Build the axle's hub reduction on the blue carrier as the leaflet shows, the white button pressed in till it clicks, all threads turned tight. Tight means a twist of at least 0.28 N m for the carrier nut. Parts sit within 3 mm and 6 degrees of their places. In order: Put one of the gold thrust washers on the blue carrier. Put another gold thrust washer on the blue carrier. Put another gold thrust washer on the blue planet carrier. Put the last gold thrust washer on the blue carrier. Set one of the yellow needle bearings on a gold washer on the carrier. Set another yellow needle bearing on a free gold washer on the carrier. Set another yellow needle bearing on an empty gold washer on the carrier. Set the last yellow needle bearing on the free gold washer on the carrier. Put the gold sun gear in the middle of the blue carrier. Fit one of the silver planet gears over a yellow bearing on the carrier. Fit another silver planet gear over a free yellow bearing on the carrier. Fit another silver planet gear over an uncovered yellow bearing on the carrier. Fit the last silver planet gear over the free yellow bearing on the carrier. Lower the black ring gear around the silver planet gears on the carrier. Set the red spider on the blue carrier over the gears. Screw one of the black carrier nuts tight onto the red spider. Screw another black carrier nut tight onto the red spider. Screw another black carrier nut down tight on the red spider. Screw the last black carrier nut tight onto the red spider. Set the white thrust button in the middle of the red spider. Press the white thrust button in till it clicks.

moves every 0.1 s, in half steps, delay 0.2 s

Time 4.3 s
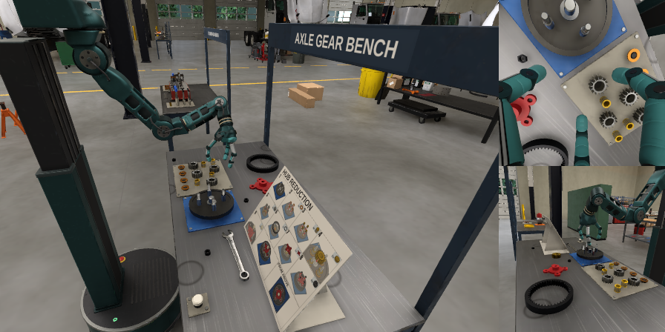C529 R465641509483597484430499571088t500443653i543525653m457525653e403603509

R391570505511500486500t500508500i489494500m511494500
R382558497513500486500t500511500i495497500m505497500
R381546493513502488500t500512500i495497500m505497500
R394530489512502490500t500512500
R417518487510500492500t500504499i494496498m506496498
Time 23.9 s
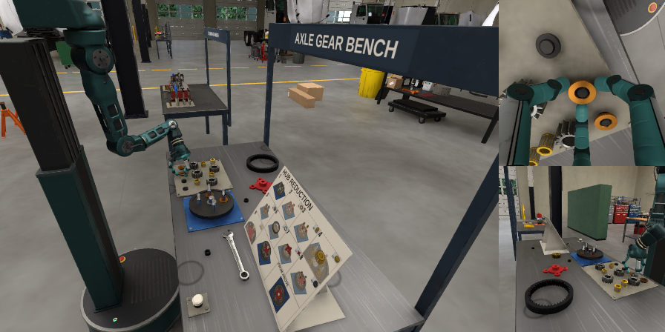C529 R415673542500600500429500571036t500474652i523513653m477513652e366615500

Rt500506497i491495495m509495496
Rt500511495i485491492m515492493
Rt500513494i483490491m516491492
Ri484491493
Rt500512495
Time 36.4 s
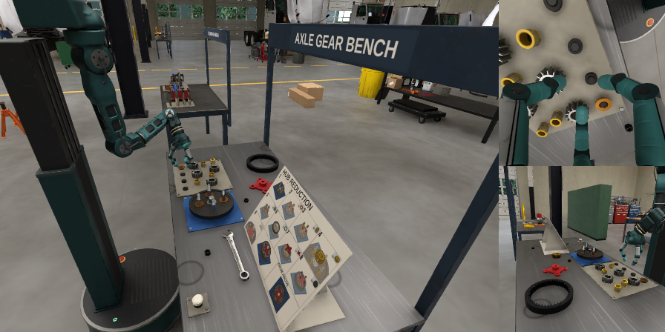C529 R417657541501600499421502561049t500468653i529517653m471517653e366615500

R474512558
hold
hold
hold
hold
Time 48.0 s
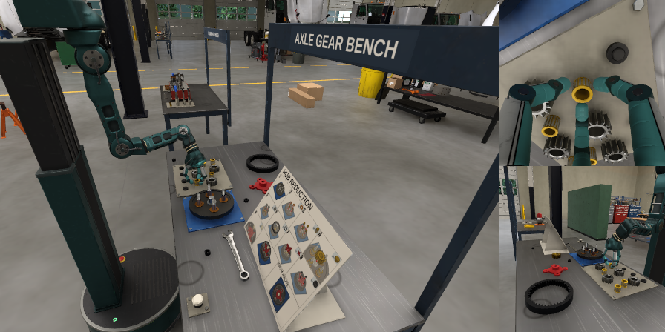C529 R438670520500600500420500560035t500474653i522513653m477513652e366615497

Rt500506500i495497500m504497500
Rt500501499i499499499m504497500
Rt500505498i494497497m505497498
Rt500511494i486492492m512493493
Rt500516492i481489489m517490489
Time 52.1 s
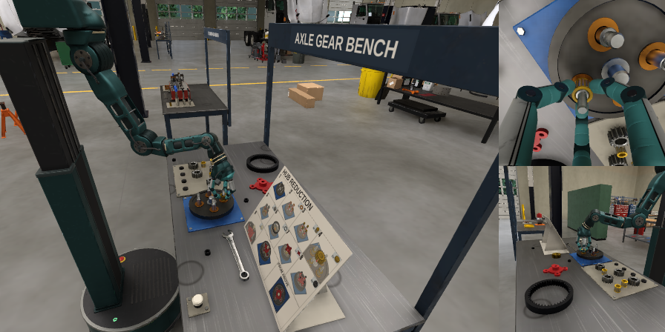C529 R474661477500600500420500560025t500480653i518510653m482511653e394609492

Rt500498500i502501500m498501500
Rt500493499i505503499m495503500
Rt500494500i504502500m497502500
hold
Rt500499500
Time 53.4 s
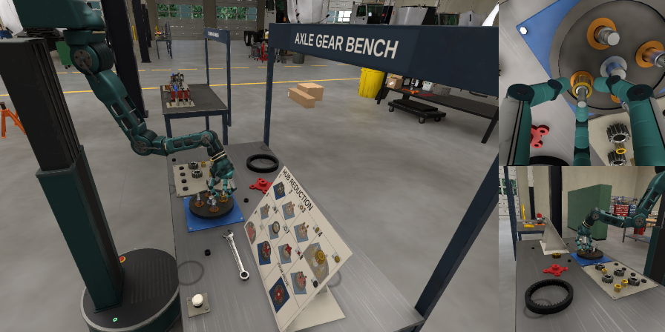C529 R474655478500600500420500560037t500473652i523513652m477513652e395609492

R475468576500490500500
R467490593500488502500
R465504601500486502500
R465510601502486500500
R466518599502486500500
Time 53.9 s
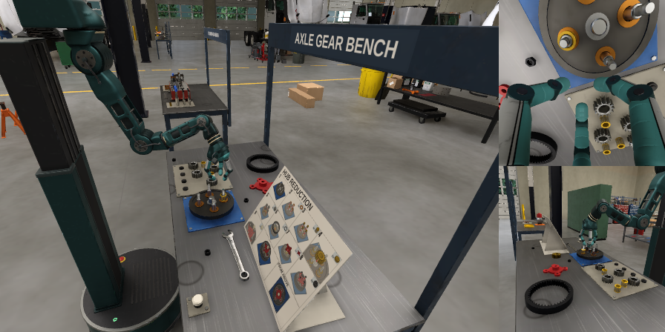C529 R467648498500600499414501552037t500473652i523513652m477513652e390610499

R466524599502488500500
R468528598500488500500
R468530598500486502500
R466530597502486502500
R470528590502488500500
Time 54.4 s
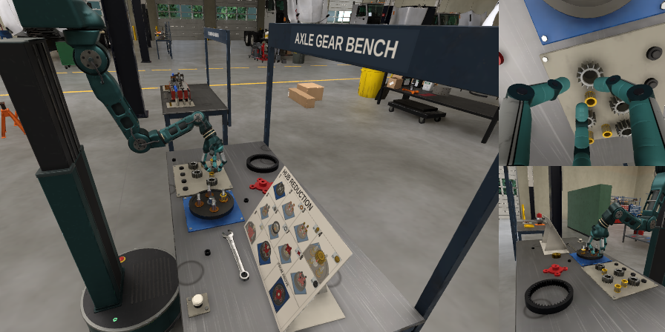C529 R458654525500600499409500541037t500473652i523513652m477513652e384612505

R481518555
R494506519
hold
hold
hold
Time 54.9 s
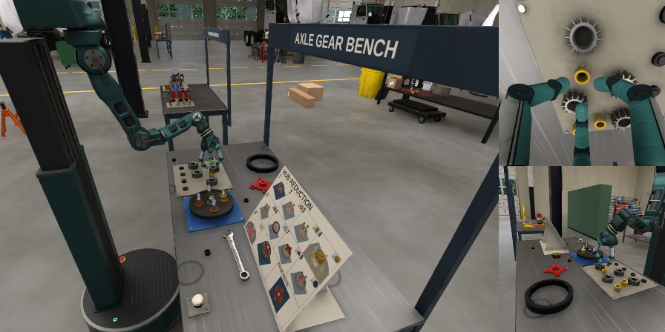C529 R454658538500600500407500536037t500473652i523513652m477513652e383611508

R500500500500498500500
R500518500
R498550498
R498562498
R500550500
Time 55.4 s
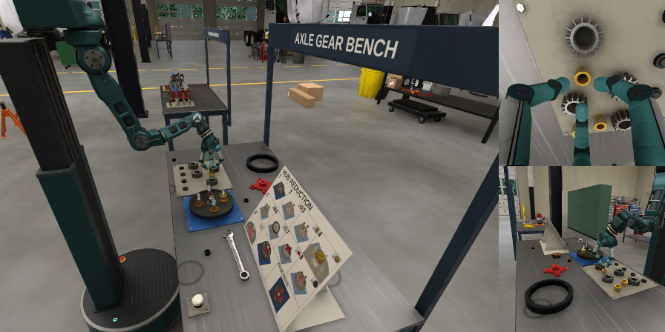C529 R454661538500600500406500535037t500473652i523513652m477513652e383612508

R500530500
R500512500
hold
hold
Rt500505500i496498500m504498500
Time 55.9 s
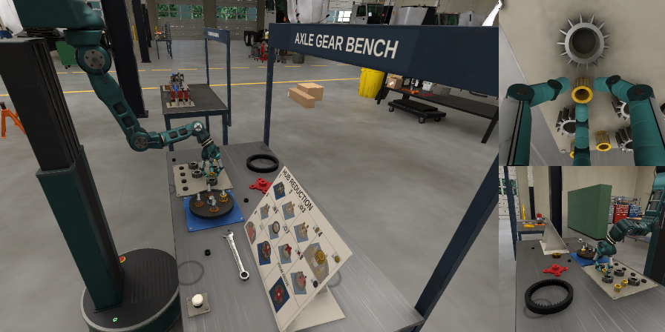C529 R454670537500600500406500535037t500473652i523513652m477513652e382612507

hold
Rt500505500i496498500
Rt500505500i496498500m504498500
Rt500505500i496498500m504498500
Rt500505500i496497500m504498500
Rt500503498i496497498m504498498
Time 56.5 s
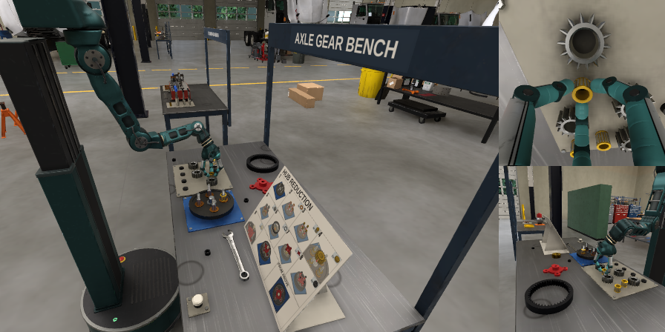C529 R454670537500600500406500535027t500479653i519511653m481511652e382612507

Rt500509496i488493494m511493494
Rt500514492i481489488m519489489
Rt500516492i480488488m520489489
hold
Rm519489489
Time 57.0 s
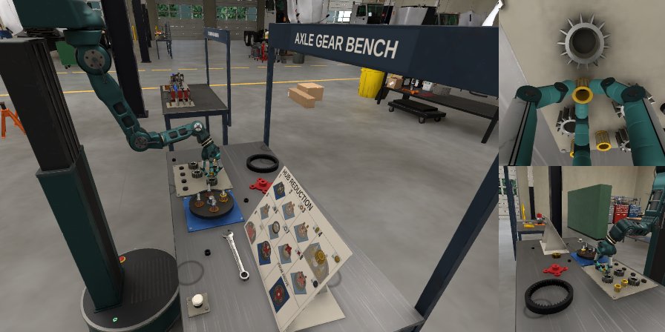C529 R454670537500600500406500535022t500482652i517510652m483510652e382612507

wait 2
R500472500
R501446494
R503440466
R505446436
R505452415
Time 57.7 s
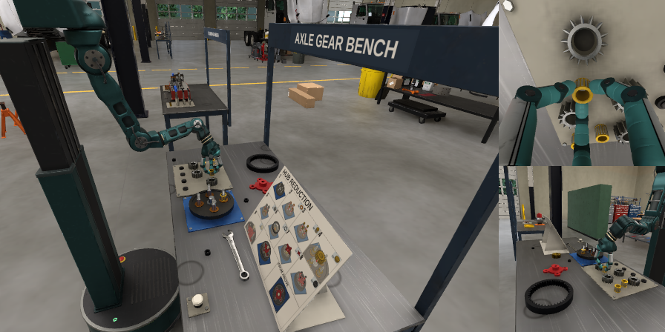C529 R454665537500600500406500535022t500482652i517510652m483510652e382612507

R507456405
R507458404
R507460405
R507462404
R507468402
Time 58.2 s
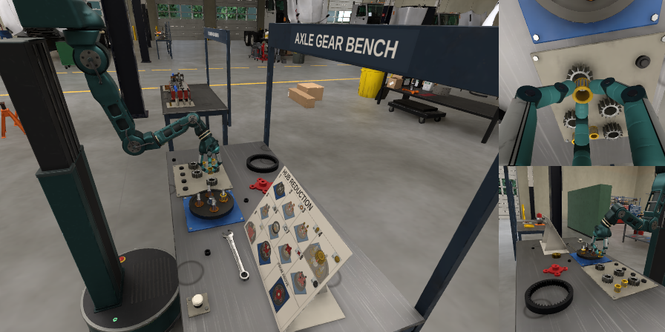C529 R455651512500600500406500535022t500482652i517510652m483510652e379613499

R508478400
R509486406
R504494442
R502498480
R500500500
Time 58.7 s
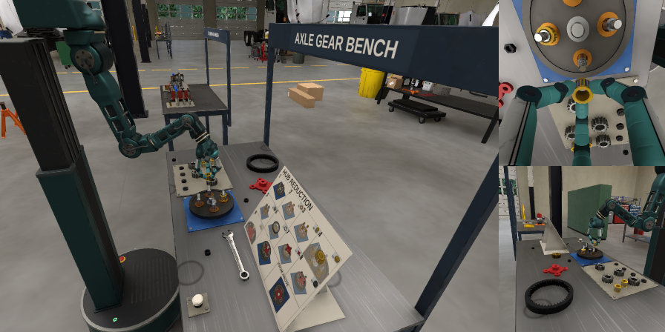C529 R457644487500600500406500535022t500482652i517510652m483510652e381613494

hold
hold
hold
R502524498
R503548496
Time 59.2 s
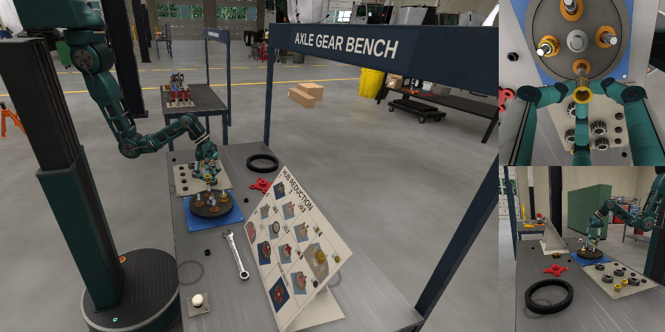C529 R457644486500600500406500535022t500482652i517510652m483510652e381613494

R500554498
R500544500
R500536500
R500530500
R500528500
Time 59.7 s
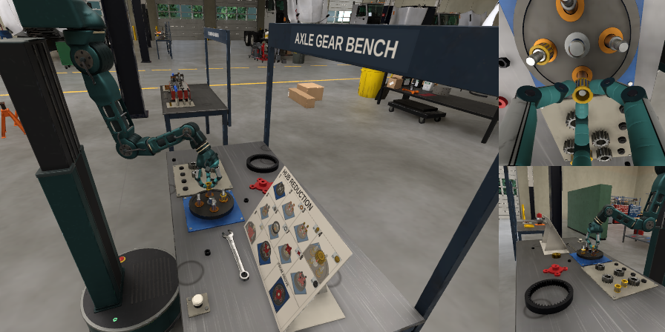C529 R458654486500600500406500535022t500482652i517510652m483510652e378614494

R500526500t500511495i485492492m515492492
R500516500t500504499i495497498m505497498
Rt500499500i501500500m499500500
R500500500t500499500
Rt500498500i501501500m499501500
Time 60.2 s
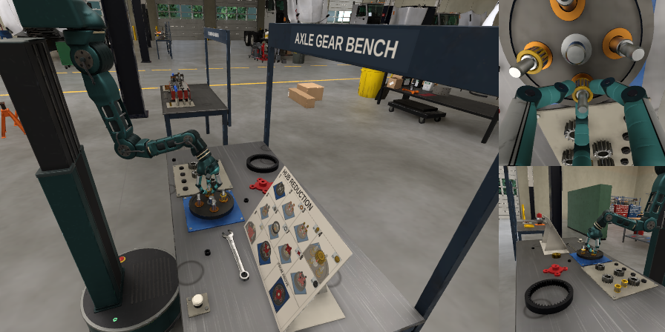C529 R458661486500600500406500535023t500481652i518510652m482510652e376614494

Ri502501500m498501500
Rt500495500i504502500m496502500
Rt500495500m496502500
hold
Rt500498500
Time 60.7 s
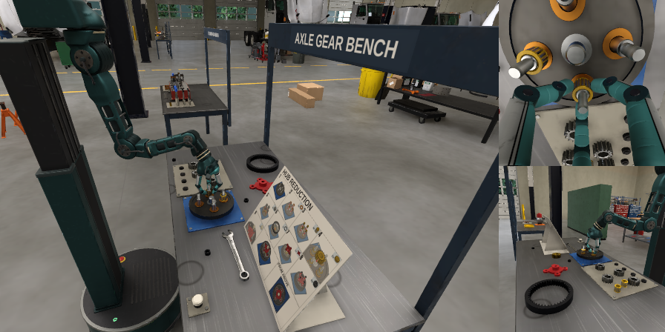C529 R458661486500600500406500535032t500477652i521512652m479512652e376614494

Rt500499500
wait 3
R500470502
R499442504
R496434522500498500500
R489444545500494500500
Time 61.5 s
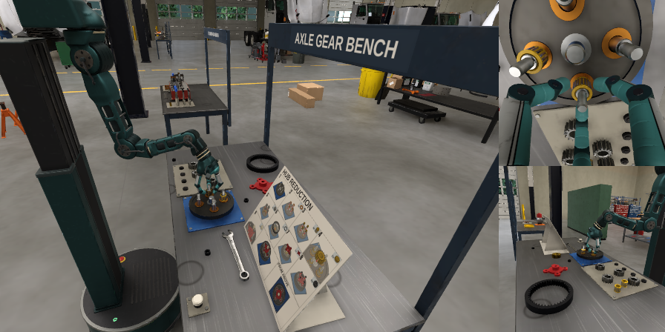C529 R458659486500600500406500535037t500474653i523513653m477513652e376614494

R482468572500492500500
R478492589500490502500
R476506597500488502500
R476512599502486500500
R476516599502486500500
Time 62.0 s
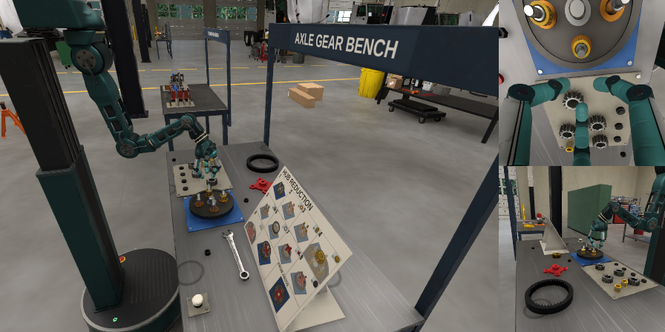C529 R454648503500600499404500529037t500474653i523513653m477513652e376614498

R476516597502488500500
R476516597502488500500
R476516599500488500500
R476516599500488500500
R476516599502488500500
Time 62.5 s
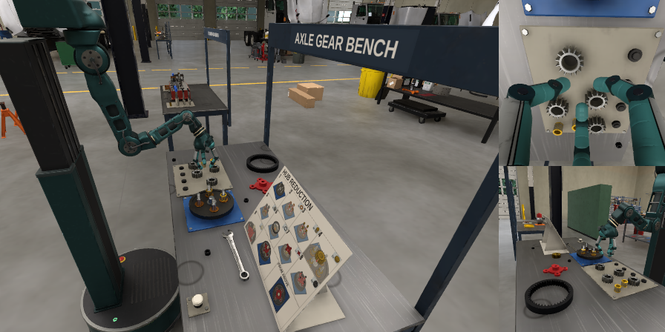C529 R447652529500600500401500517037t500474653i523513653m477513652e375614502

R476516597502488500500
R476516597502488500500
R476516597502488500500
R478514591502488500500
R487508556
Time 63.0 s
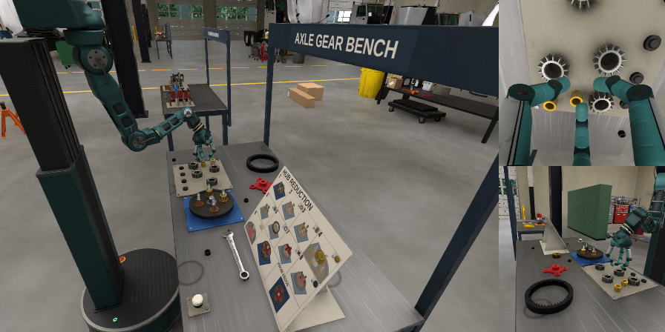C529 R441656556500600500400500506037t500474653i523513653m477513652e378612512

R496502520
hold
hold
hold
hold
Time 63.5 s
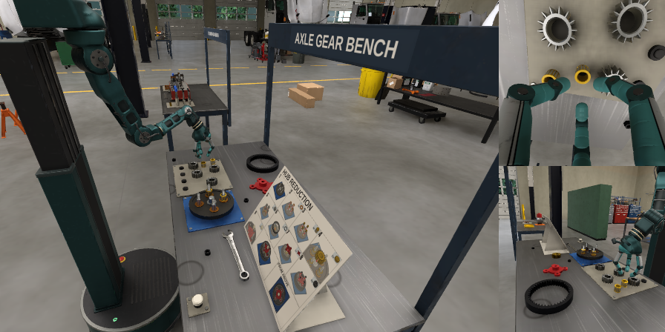C529 R438658566500600500400500502037t500474653i523513653m477513652e379611516

R500534500
R498564498
R499562496
R500540498
R500520500
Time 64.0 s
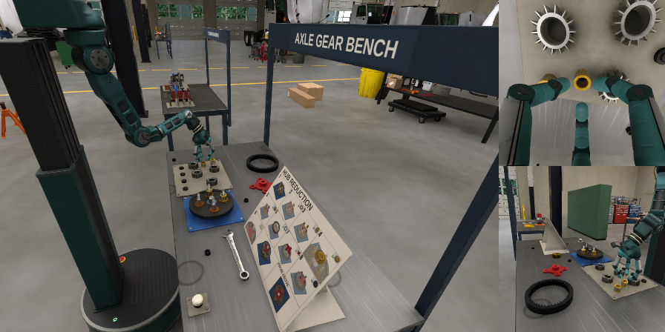C529 R438666566500600500400500502037t500474653i523513653m477513652e379611515

R500506500
hold
Rt500503500i497499500m502499500
Rt500505500i496497500m504498500
Rt500505500
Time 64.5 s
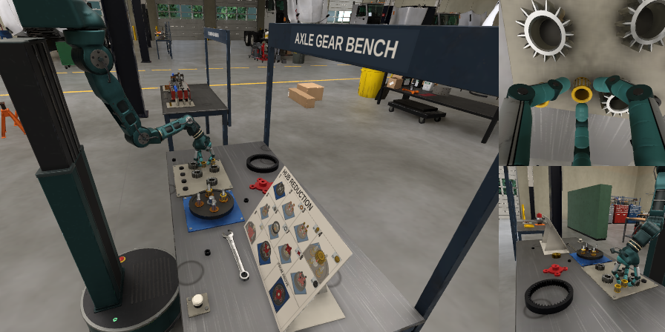C529 R438670566500600500400500502037t500474653i523513653m477513652e379611515

Rt500505500i495497500m504498500
Rt500505500i495497500m504498500
Rt500505500m504498500
Rt500501499i498499499m501499499
Rt500507497i491495495m508495496
